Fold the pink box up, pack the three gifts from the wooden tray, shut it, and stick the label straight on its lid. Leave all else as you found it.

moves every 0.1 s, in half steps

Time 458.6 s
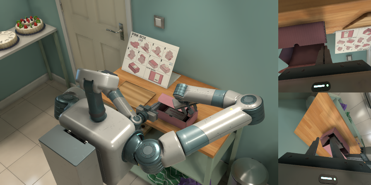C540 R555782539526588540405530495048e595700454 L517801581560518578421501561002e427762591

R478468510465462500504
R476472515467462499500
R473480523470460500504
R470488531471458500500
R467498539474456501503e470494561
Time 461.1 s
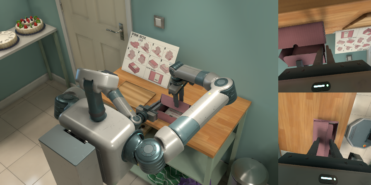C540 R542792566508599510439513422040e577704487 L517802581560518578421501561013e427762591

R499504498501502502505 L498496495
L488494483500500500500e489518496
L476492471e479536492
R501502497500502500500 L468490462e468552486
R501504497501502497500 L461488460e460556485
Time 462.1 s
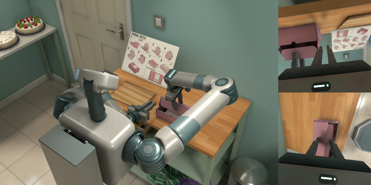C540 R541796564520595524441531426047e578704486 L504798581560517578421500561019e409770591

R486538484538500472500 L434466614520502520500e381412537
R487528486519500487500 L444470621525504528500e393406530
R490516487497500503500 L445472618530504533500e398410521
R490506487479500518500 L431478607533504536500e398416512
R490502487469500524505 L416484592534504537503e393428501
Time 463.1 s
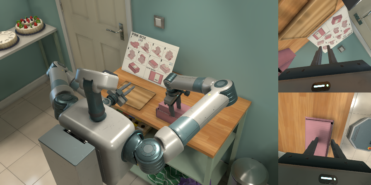C540 R537803559511599513439516423056e578708487 L470792616558511580435447555022e363743592

R491532489477500521500 L360504535533504536500e353478429
R493530490484500514500 L360504535533504536500e359476422
R497524493 L360502535533504536503e373470420
R498518495 L360504535533504536500
R498512496 L360504535533504536500
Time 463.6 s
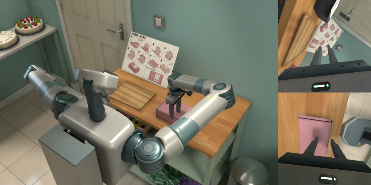C540 R536808558502600502438503422056e578713488 L443793623558508581452423542025e336738577

L360504535533504536500
L360504535533504536500
L360504535534504537500
L366508537534504537500
L382518539534504537500
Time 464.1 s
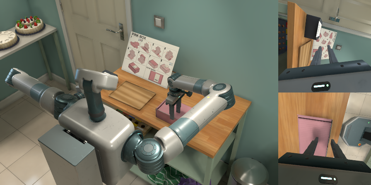C540 R536809558502600502438503422056e578713488 L416795631559504580474406523025e319731562

L406532544533504536500
L447558549533504536500
L486574552532504534500
L509564540524502524500
hold
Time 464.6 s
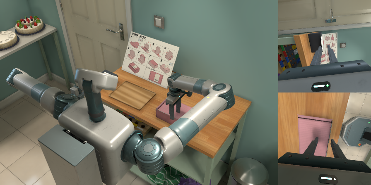C540 R536809558502600502438503422056e578713488 L406805640562500579497400503025e323734565

R500502496 L505516507505500507500
hold
hold
hold
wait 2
L503496497
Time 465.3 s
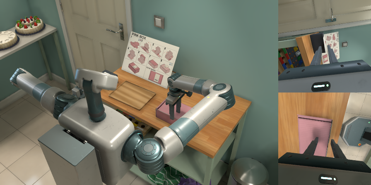C540 R536809558502600502438503422056e578713488 L406807641562500579500400501025e324735567

hold
hold
hold
R501468497e496482502 L515496515
R502434499497500503496e497464497 L526496530500500500497
R503400501e498444490 L532496538
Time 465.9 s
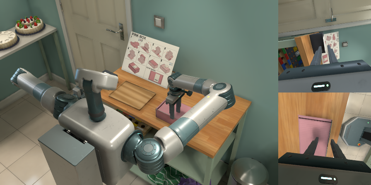C540 R536806558502600502438502422052e578712488 L408807643562500579500400501024e325735568

R503386501e494438492 L529496535500500500496
R502382499e493438490 L526496530
R502388499498500501500e492442491 L523496527
R502416499 L517496519
R501452497498500501497
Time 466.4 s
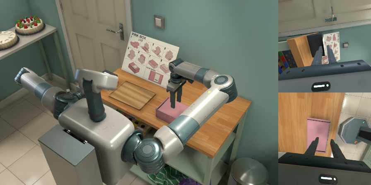C540 R537785559501600501437501422052e577700485 L413807649562500579500400501020e329737571

hold
L502498499501498502480
hold
hold
hold
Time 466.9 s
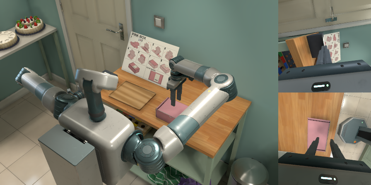C540 R537783559500600500438500422049e577699485 L414807650561501579500400500000e329737572

hold
hold
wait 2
R502498495 L498498496
hold
hold
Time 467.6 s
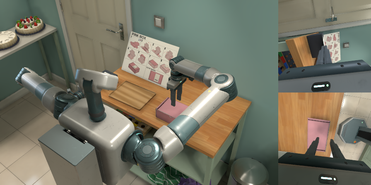C540 R537783559500600500437500422049e577699485 L414807650561500579500400500000e329737572

hold
hold
R505496502500514500500 L498474495
R510496507500530500497 L500450491
R512496512500544500500 L516422476
R512496512500552500500 L536412458
